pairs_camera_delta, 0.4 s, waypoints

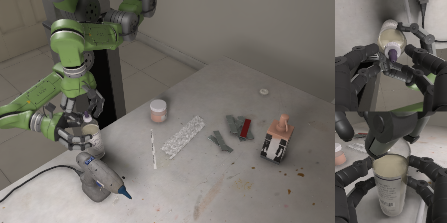R -240 69 970, 98 21 3, -12 65 -75, 43, tips 18 -29 146, 18 29 146, -18 30 146, -18 -30 146. L -249 8 935, 0 76 65, -78 40 -47, 37, tips 18 27 147, 18 -26 147, -18 -25 147, -18 25 147. Camera 782, 0 -76 -65

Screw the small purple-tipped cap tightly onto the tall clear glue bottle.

R: position x=+0 y=+0 z=+0 grip=-15 thumb thumb_x=+0 thumb_y=+24 thumb_z=-8 index index_x=+0 index_y=-32 index_z=-12 middle middle_x=+0 middle_y=-32 middle_z=-11 ring ring_x=+0 ring_y=+33 ring_z=-14 | L: position x=-6 y=+5 z=-6 rotation rx=+0.3 ry=-23.7 rz=-20.4 grip=-3 thumb thumb_x=+0 thumb_y=-2 thumb_z=+0 index index_x=+0 index_y=+0 index_z=+0 middle middle_x=+0 middle_y=+0 middle_z=+0 ring ring_x=+0 ring_y=+0 ring_z=+0
